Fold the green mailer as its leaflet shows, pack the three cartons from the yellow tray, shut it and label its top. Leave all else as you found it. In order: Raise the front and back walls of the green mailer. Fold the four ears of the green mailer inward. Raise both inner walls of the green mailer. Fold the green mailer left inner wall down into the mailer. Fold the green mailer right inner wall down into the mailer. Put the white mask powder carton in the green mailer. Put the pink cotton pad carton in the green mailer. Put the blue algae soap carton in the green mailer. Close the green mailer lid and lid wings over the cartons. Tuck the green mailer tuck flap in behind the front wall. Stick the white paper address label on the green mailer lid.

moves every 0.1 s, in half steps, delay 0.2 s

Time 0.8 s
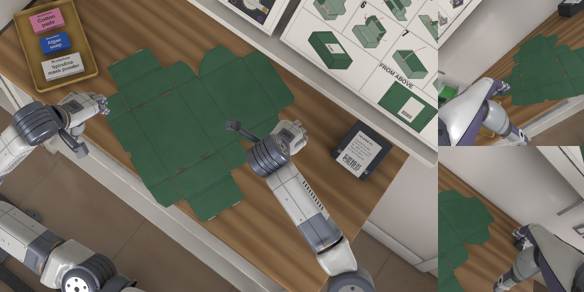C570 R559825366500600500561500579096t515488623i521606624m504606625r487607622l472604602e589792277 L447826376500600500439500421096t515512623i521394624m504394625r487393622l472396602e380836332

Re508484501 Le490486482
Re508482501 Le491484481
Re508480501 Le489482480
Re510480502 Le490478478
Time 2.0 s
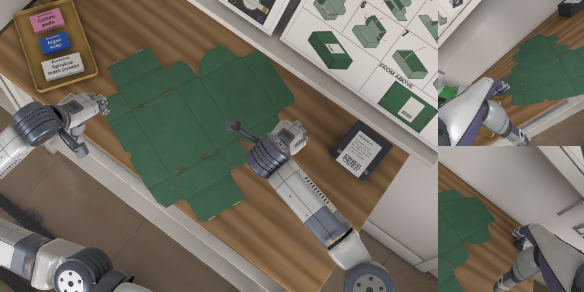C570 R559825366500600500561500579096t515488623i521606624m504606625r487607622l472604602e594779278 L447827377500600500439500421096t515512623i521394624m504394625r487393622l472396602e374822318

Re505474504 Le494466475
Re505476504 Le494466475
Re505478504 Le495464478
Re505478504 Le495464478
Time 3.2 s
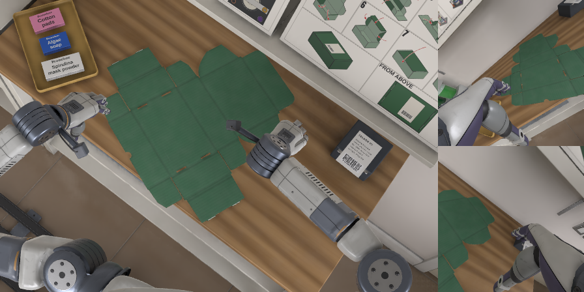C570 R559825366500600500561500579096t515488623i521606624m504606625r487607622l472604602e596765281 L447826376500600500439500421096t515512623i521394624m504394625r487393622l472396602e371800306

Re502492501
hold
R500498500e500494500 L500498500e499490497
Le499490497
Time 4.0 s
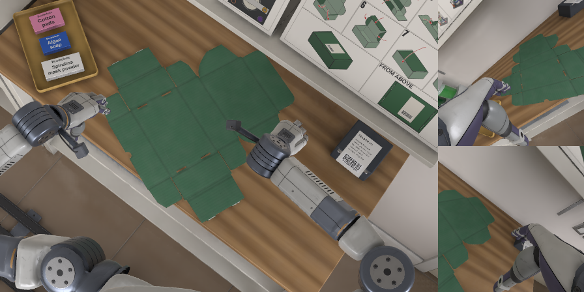C570 R559825366500600500561500579096t515488623i521606624m504606625r487607622l472604602e596763281 L447826376500600500439500421096t515512623i521394624m504394625r487393622l472396602e371796304

R449472433500454500500
R438466415500444500500
R437466412500444500500
R435466416499442502500
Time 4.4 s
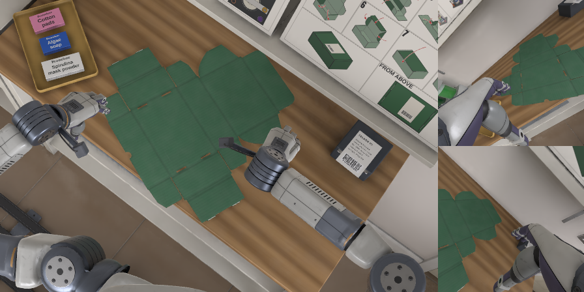C570 R551821355500600500540500592096t515488623i521606624m504606625r487607622l472604602e602760275 L447826376500600500439500421096t515512623i521394624m504394625r487393622l472396602e371796304

R442470423499446502500
R462482452500466500500
R487494481498486499500
hold
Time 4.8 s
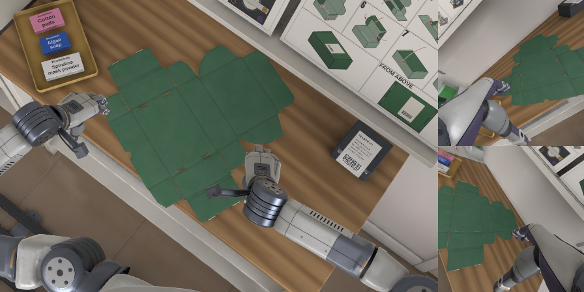C570 R540815340500600501506499600096t515488623i521606624m504606625r487607622l472604602e607757268 L447826376500600500439500421096t515512623i521394624m504394625r487393622l472396602e371796304

hold
hold
hold
R498500499
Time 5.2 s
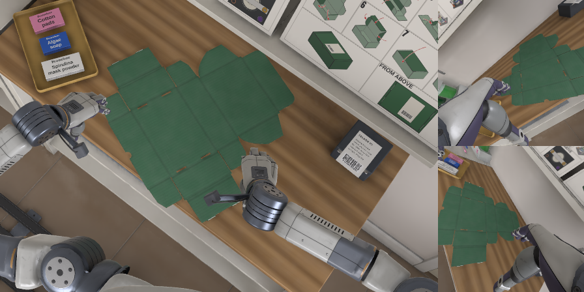C570 R540815340500600500505500600096t515488623i521606624m504606625r487607622l472604602e607756268 L447826377500600500439500421096t515512623i521394624m504394625r487393622l472396602e371796304

R495500498498502504500
R490502493496502509500
R484506491493502516500
R478508486490504522500e507508494
R471506481489506528500e508510493
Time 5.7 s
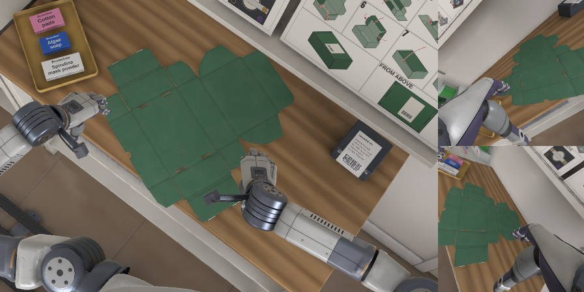C570 R538815339496600498505502600096t515488623i521606624m504606625r487607622l472604602e608758268 L447826376500600500439500421096t515512623i521394624m504394625r487393622l472396602e371796304

R464504477486506535500e510518492
R457502474481508542500e513524491
R453496472479510547500e514526489
R450488471476514553500e515530487
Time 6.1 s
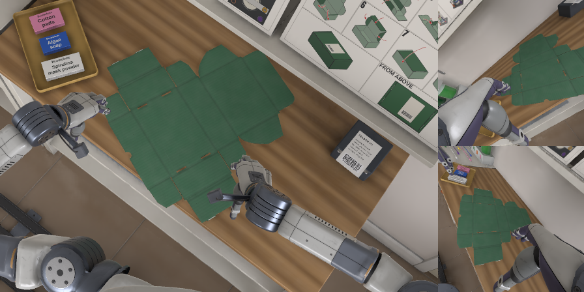C570 R530816334474596489508513599096t515488623i521606624m504606625r487607622l472604602e610761266 L447826376500600500439500421096t515512623i521394624m504394625r487393622l472396602e371796304

R447478472474516558500e515536487
R446466473469518565500e516534483
R449454477467520568500e518536480
R455442482464524574500e516544479
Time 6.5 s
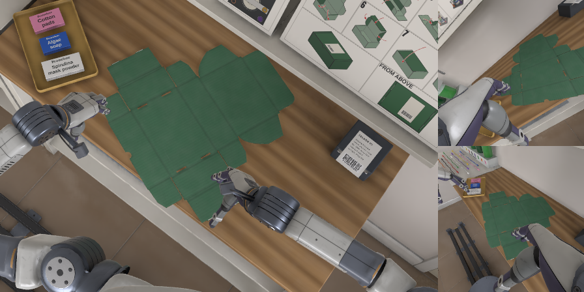C570 R518812328438576478508534594096t515488623i521606624m504606625r487607622l472604602e613768263 L447826376500600500439500421096t515512623i521394624m504394625r487393622l472396602e371796304

R465430491461528577500e518546475
R479420502457530580500e516544474
R495414511454532582500e515546472 Le500504500
R512412521449534584500e513546471
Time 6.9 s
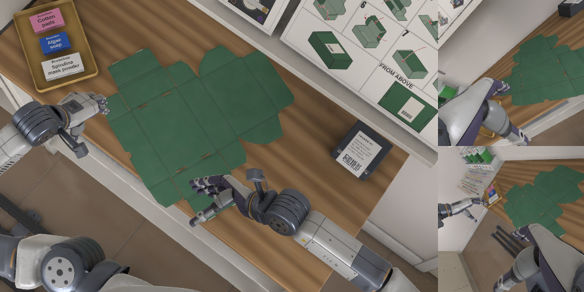C570 R508797325406527479499560580096t515488623i521606624m504606625r487607622l472604602e616776258 L447826376500600500439500421096t515512623i521394624m504394625r487393622l472396602e371795304

R534414533446536585500e512548468
R557420543445538587500e513550462
R578434551441538587500e512550459
R597454557438538588500e510548458
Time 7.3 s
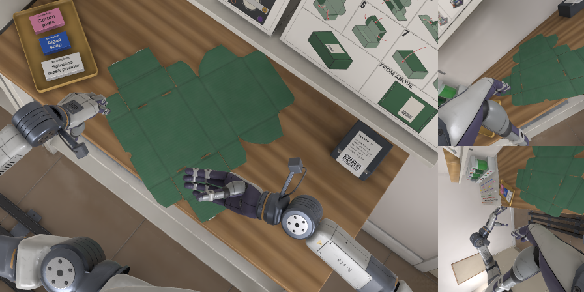C570 R512777331407464506474578557096t515488623i521606624m504606625r487607622l472604602e619785252 L447826376500600500439500421096t515512623i521394624m504394625r487393622l472396602e371796304

R612474559436540588500
R623500558434540587500
R630524552432538588500
R630550543431538585500
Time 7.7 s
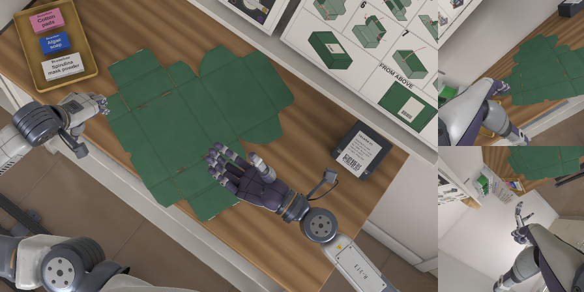C570 R535767345450431552439571535096t515488623i521606624m504606625r487607622l472604602e621795243 L447826376500600500439500421096t515512623i521394624m504394625r487393622l472396602e371796304

R625570530432536583500e501534454
R617592518431534581500e499536453
R604608503431532579500
R587616487432532577500
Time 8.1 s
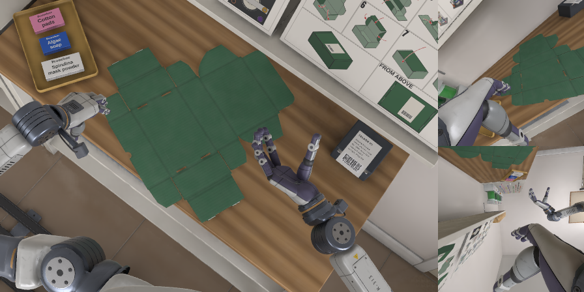C570 R564779355507454589412539527096t515488623i521606624m504606625r487607622l472604602e621802233 L447826376500600500439500421096t515512623i521394624m504394625r487393622l472396602e371796304

R570620472434530573500e496526454
R554622459433526571500e496524456
R538616449437522566500e496520456
R523608440441520563500e495516458
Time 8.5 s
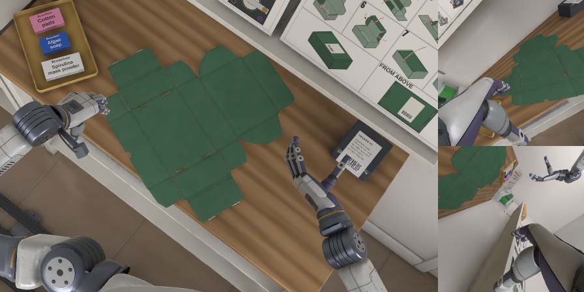C570 R583806351537513592407504537096t515488623i521606624m504606625r487607622l472604602e621807224 L447826376500600500439500421096t515512623i521394624m504394625r487393622l472396602e371796304

R510598434442520560500e496514461
R496588430445516554500e496512465
R490574430449514549500e495508467
R484562429453512547500e494506469
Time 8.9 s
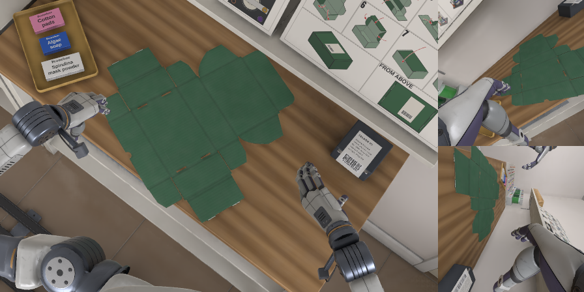C570 R587830337531565569417483553096t515488623i521606624m504606625r487607622l472604602e620810215 L447826376500600500439500421096t515512623i521394624m504394625r487393622l472396602e371796304

R481548434457510542500e496502474
R478540437460508539500e495504476
R479528444465506533500e496504479
R480522452470504528500e497502483
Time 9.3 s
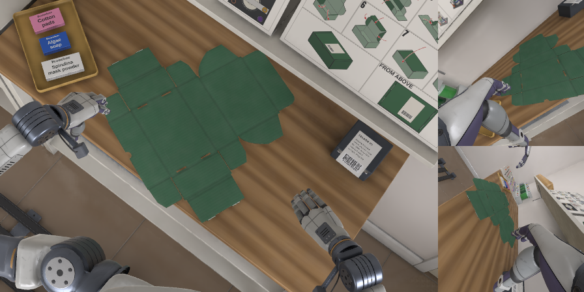C570 R582844322510590541428478566096t515488623i521606624m504606625r487607622l472604602e619811209 L447826376500600500439500421096t515512623i521394624m504394625r487393622l472396602e371796304

R484516458474504523500e498500486
R487510466480504520500e497500488
R487506475484502515500
R490504482490500508500
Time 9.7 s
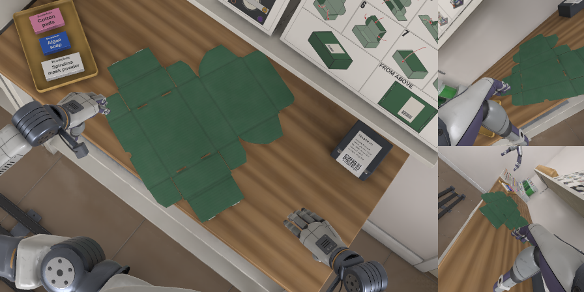C570 R578848311493597522435479573096t515488623i521606624m504606625r487607622l472604602e618812205 L447826376500600500439500421096t515512623i521394624m504394625r487393622l472396602e371796304

R495502491496500505500
hold
R500500500499500502500
hold
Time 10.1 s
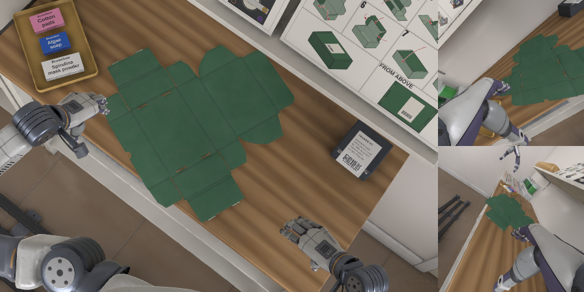C570 R576849308487598516437479575096t515488623i521606624m504606625r487607622l472604602e618812205 L447826376500600500439500421096t515512623i521394624m504394625r487393622l472396602e371796304

hold
hold
L500502500
L502504501498502499500
L504508502497504497500e505510504
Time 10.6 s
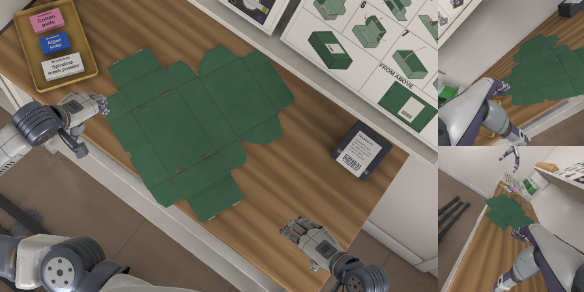C570 R576849308486598516437479575096t515488623i521606624m504606625r487607622l472604602e618812205 L447826376500600500439500421096t515512623i521394624m504394625r487393622l472396602e371796304

L507512503497504497500e506520505
L510516502497506497500e508526506
L514520502496508494500e511526509
L519524502494510493500e511532509
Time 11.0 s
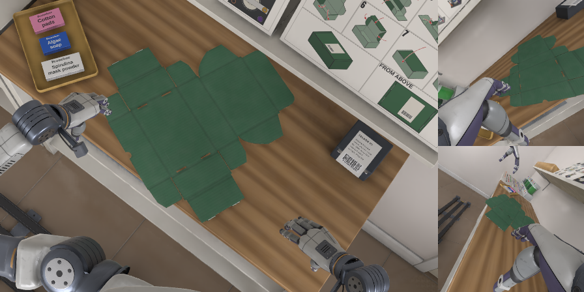C570 R576849308486598516437479575096t515488623i521606624m504606625r487607622l472604602e618812205 L448828377502600498437500422096t515512623i521394624m504394625r487393622l472396602e372799305

L523528504493514490500e516536514
L529530504493516490500e517538516
L533532504493518490500e521540521
L541532501494520489500e526546520
